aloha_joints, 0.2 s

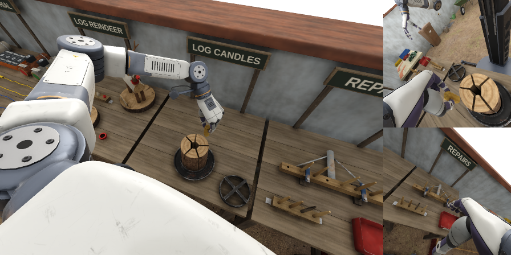R joints -24 42 29 144 45 -86 19, 356 -353 1129, 0 0 -100, 100 0 0, 96, tips 15 -12 123, 21 106 124, 4 106 125, -13 107 122, -28 104 102. L joints 74 55 -97 93 119 -60 -85, 470 216 1035, 1 0 -100, 31 95 0, 9, tips 15 -30 124, 15 -63 125, 7 -45 63, -10 -42 56, -22 -42 51. Torso joints 901. Base. Head 35 55. Camera 109 41 1602, 47 33 -82, 57 -82 0
[1.296, 0.956, -1.700, 1.621, 2.069, -1.055, -1.475, 0.09, 0.015, -0.030, 0.124, 0.015, -0.063, 0.125, 0.007, -0.045, 0.063, -0.010, -0.042, 0.056, -0.022, -0.042, 0.051, -0.416, 0.733, 0.504, 2.511, 0.789, -1.505, 0.337, 1.00, 0.015, -0.012, 0.123, 0.021, 0.106, 0.124, 0.004, 0.106, 0.125, -0.013, 0.107, 0.122, -0.028, 0.104, 0.102, 0.901, 0.000, 0.000, 0.000, 0.610, 0.958]

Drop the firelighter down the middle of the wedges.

[1.280, 1.017, -1.722, 1.713, 2.049, -1.140, -1.617, 0.00, 0.016, -0.040, 0.121, 0.017, -0.052, 0.122, 0.006, -0.045, 0.063, -0.010, -0.042, 0.057, -0.022, -0.042, 0.051, -0.413, 0.736, 0.502, 2.509, 0.789, -1.506, 0.338, 1.00, 0.015, -0.012, 0.123, 0.021, 0.106, 0.124, 0.004, 0.106, 0.125, -0.013, 0.107, 0.122, -0.028, 0.104, 0.102, 0.901, 0.000, 0.000, 0.000, 0.610, 0.958]
